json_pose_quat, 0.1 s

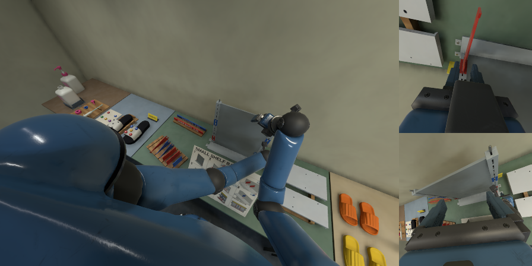R 598 -29 459, 60 24 -76, -5 -94 -34, 94. L 626 -105 128, 42 0 -91, 0 100 0, 28. Base. Camera 97 35 926, 54 29 -79, 48 -88 0
{"right": {"position": [0.598, -0.029, 0.459], "rotation": [0.154, -0.936, 0.077, -0.308], "gripper": 0.094}, "left": {"position": [0.626, -0.105, 0.128], "rotation": [0.216, 0.001, 0.976, 0.002], "gripper": 0.028}, "base": [0.000, 0.000, 0.000]}

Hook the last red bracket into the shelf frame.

{"right": {"position": [0.597, -0.028, 0.460]}, "left": {"position": [0.619, -0.090, 0.157], "rotation": [0.213, -0.027, 0.977, -0.004]}}
